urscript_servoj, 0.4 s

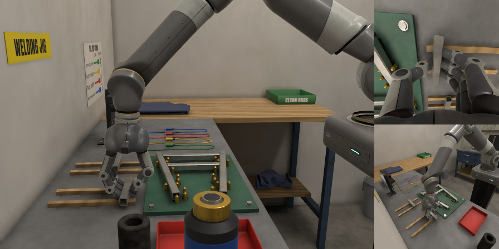R joints 23 48 18 92 -32 48 -9, 666 -102 35, 5 0 -100, 100 1 5, 15, tips 0 -19 175, 30 19 178, 0 19 178, -30 19 178. Torso joints 809. Base. Camera 548 740 417, -5 -97 -25, -100 5 0
servoj([0.4018, 0.8296, 0.3212, 1.5998, -0.5652, 0.8324, -0.1529])
rq_move(230)
set_thumb([0.000, -0.019, 0.175])
set_index([0.030, 0.019, 0.178])
set_middle([0.000, 0.019, 0.178])
set_ring([-0.030, 0.019, 0.178])
set_torso([0.809])
set_base([0.000, 0.000, 0.0000])

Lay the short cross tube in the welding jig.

servoj([0.4554, 0.7804, 0.3880, 1.6094, -0.6048, 0.8988, -0.2839])
rq_move(255)
set_thumb([0.000, -0.001, 0.167])
set_index([0.030, 0.010, 0.175])
set_middle([0.000, 0.009, 0.175])
set_ring([-0.030, 0.009, 0.174])
set_base([0.000, 0.000, -0.0002])
